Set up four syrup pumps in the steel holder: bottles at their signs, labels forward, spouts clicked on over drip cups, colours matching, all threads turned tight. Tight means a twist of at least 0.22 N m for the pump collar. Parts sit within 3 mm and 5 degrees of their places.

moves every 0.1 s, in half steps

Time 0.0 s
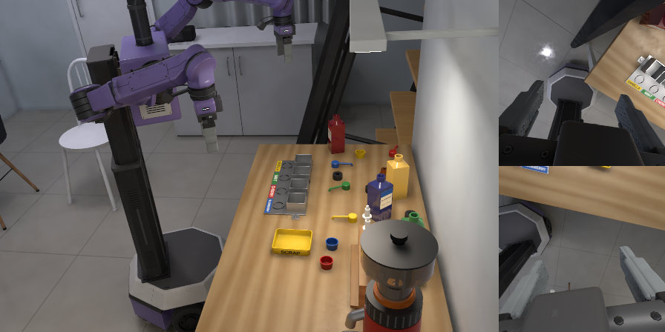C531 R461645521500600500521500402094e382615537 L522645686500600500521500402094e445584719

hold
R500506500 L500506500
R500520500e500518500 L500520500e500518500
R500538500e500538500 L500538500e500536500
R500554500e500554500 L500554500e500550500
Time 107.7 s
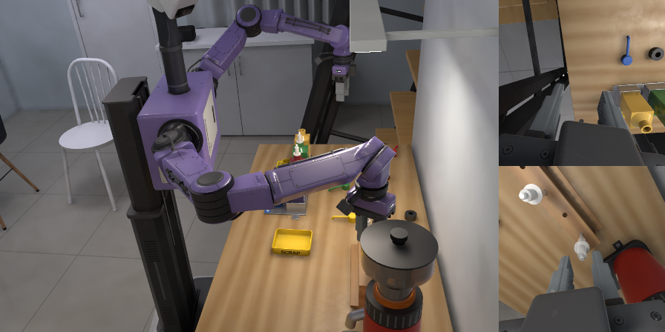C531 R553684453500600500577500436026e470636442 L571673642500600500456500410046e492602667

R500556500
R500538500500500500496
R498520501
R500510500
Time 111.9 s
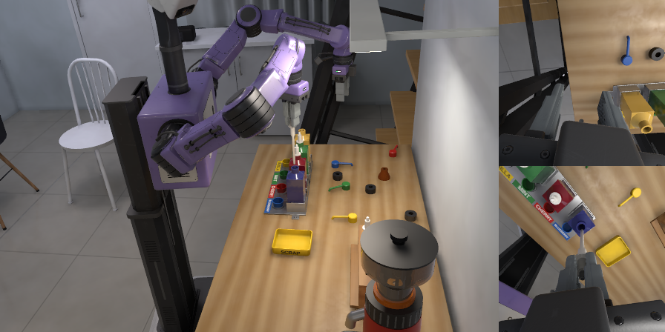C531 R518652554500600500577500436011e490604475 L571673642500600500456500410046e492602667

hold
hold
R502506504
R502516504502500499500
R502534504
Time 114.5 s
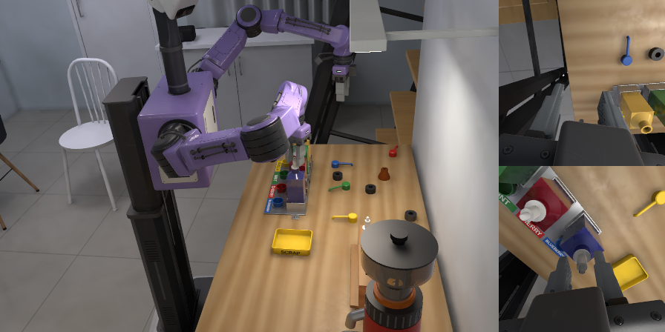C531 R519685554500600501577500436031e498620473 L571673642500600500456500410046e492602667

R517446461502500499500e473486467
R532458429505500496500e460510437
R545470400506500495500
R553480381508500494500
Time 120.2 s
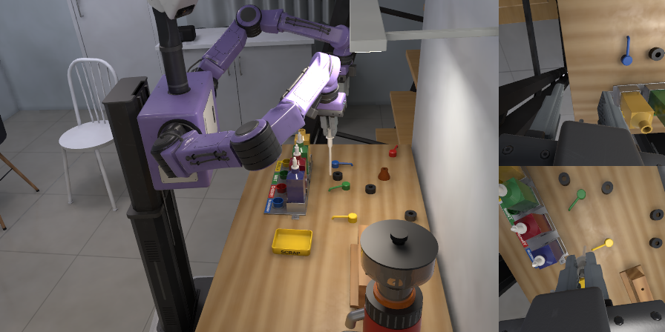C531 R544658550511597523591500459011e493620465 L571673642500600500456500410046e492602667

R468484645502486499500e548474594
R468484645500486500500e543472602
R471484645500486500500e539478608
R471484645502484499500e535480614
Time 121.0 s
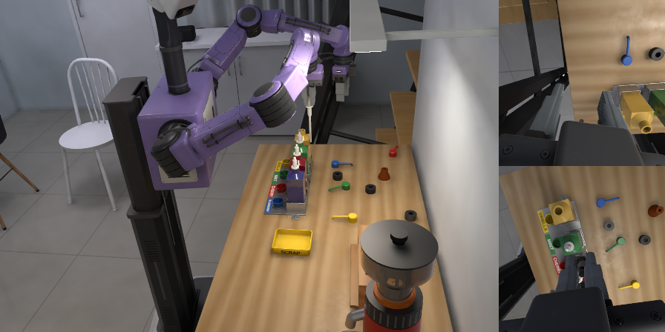C531 R535653596506597524597500475011e504612502 L571673642500600500456500410046e492602667

R473484640502486499500e495498631
R477488622502488499500
R481490598502490499500
R488492562
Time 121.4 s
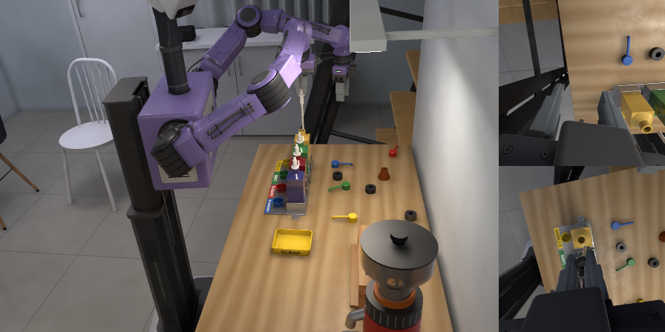C531 R531652616504597525598500482011e503612521 L571673643500600500456500410046e492602667

hold
hold
hold
R500500500
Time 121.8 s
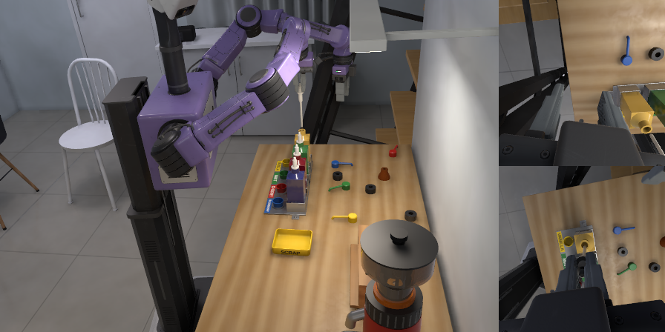C531 R530651618504597526598500483011e502612525 L571673642500600500456500410046e492602667

hold
R501504502
R499510503
R500524500
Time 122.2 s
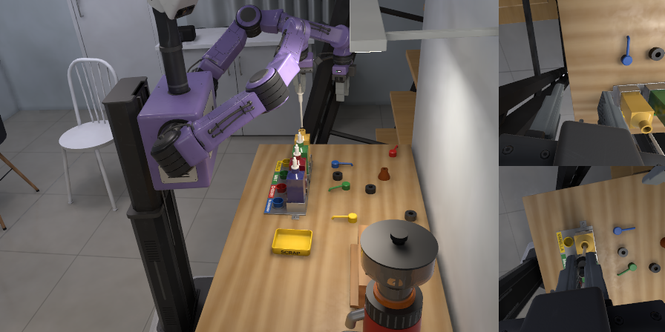C531 R530652618504597526598500483011e502612525 L571673642500600500456500410046e492602667

R498542501
R500568500499500503500e516532492
R500594500e522546490
R500614500e523554489
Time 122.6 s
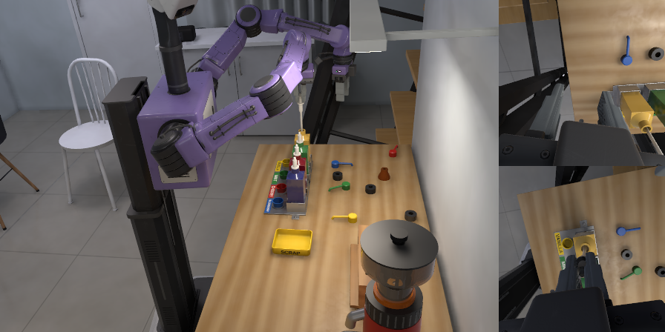C531 R530663618504597525598501483011e504616524 L571673642500600500456500410046e492602667

R499622498500500500500e522554490
R499616498e518550491
R499600498e514546493
R497578499
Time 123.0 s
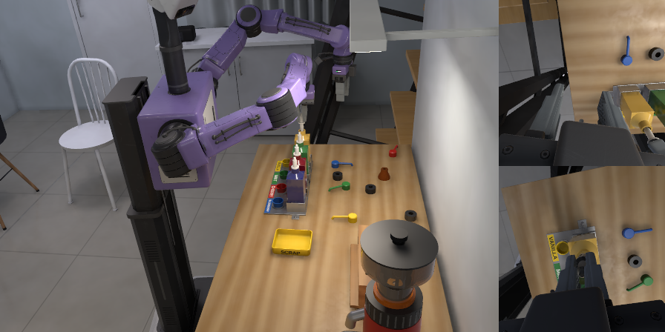C531 R530681618504597525598501483011e507625523 L571673642500600500456500410046e492602667

R498556501
R500536500
hold
hold
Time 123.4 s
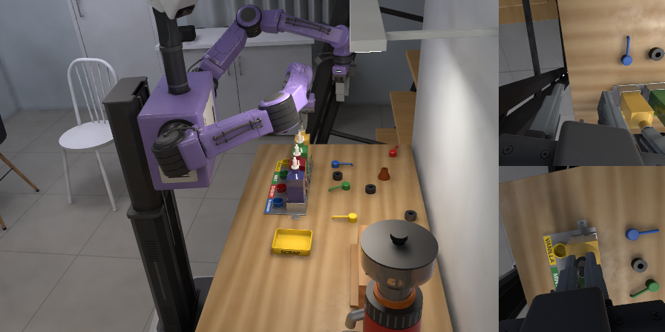C531 R530687618504597525598501483011e508628523 L571673642500600500456500410046e492602667

hold
R500500500500500500520
hold
hold
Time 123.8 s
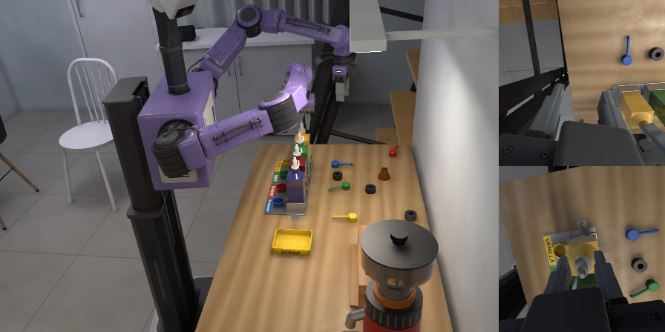C531 R530687618504597525598501483031e508628523 L571673642500600500456500410046e492602667

hold
R497496499
R497474499500498500500
R500452496
R513444476496494500500
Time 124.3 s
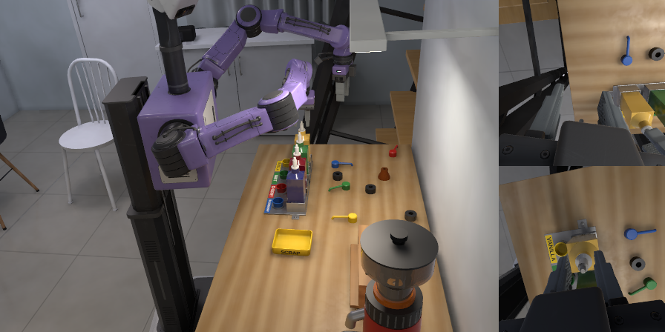C531 R530683618504597525599501484031e508626523 L571673642500600500456500410046e492602667

R526450449494490501518e501482470
R546464416489484501500e506494448
R559478389487480502500e510504433
R568490371485478501500e510508429
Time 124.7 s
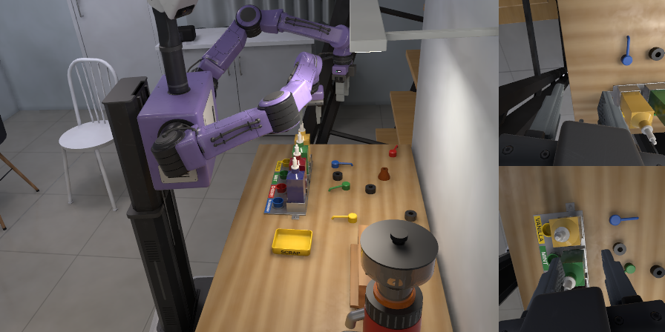C531 R538677605501598520600500492049e508624516 L571673643500600500456500410046e492602667

R572496365483476502500e505508428
R571500363483474502500e503508434
R573500362482474500500e501508437
R572502360482474500500e498508441
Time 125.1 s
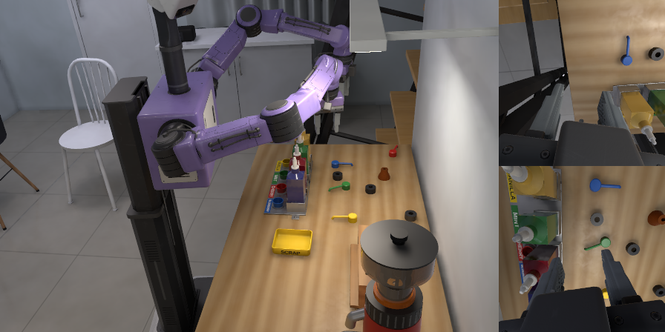C531 R549677583499599511600500506049e509626505 L571673642500600500456500410046e492602667

R574502359481474498500e495506444
R575504361481476498500e497512453
R575508361483476497500
R574518364483476497500
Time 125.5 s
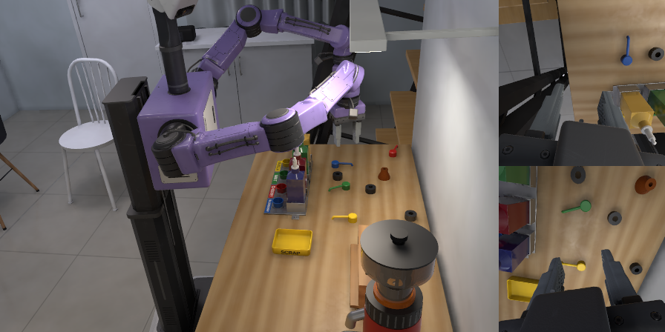C531 R561678561499600502598500520049e509627496 L571673642500600500456500410046e492602667

R572528365482474495500
R571542367482474495500e498534463
R569554373482474495500e497542466
R568568378483474493500e501550470
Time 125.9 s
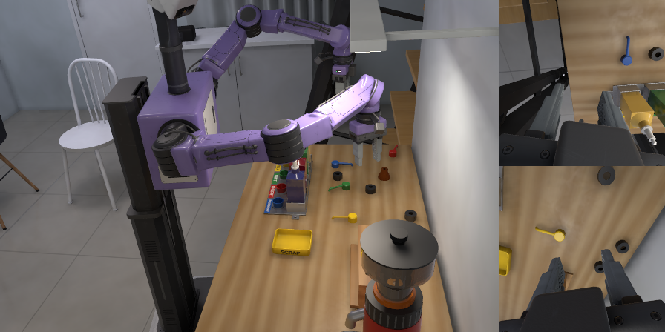C531 R573684540502600493594500534049e508632490 L571673642500600500456500410046e492602667

R564580384483474493500e498554472
R560592391483476493500
R557600397483476493500
R555604402484476490500
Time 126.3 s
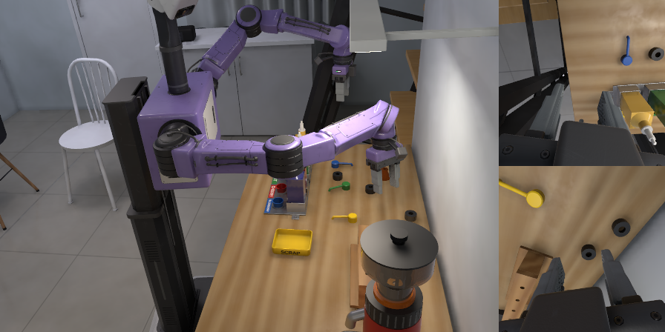C531 R583699523507599485589501546049e508640486 L571673642500600500456500410046e492602667

R554606409486474489500
R545596427488478490500
R532580447489482492500
R519552471e499530503
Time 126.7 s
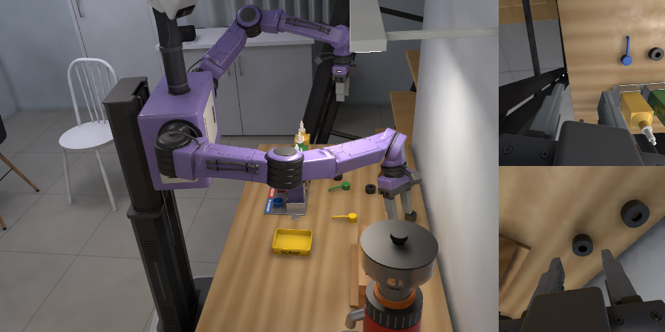C531 R589712512513597480583501556049e508648486 L571673642500600500456500410046e492602667

hold
hold
R502502499
hold
hold
